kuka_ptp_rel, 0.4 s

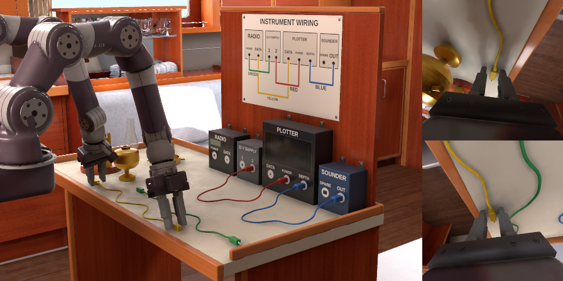R joints -10 36 39 90 -48 27 145, 417 -205 857, 0 -35 -94, 100 -1 0, 28. L joints -1 17 67 79 -71 21 160, 419 260 860, 16 34 -92, -99 1 -17, 28. Torso joints 757. Base. Camera -329 -1434 1398, 56 80 -23, 82 -58 -1

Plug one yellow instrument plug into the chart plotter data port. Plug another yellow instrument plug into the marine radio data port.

R: PTP_REL {A1 0.08, A2 0.25, A3 -0.24, A4 -0.14, A5 0.28, A6 0.16, A7 -0.40}
R: GRIP(0.0)
L: PTP_REL {A1 -0.09, A2 0.43, A3 -0.49, A4 0.04, A5 0.40, A6 0.05, A7 -0.32}
L: GRIP(0.0)
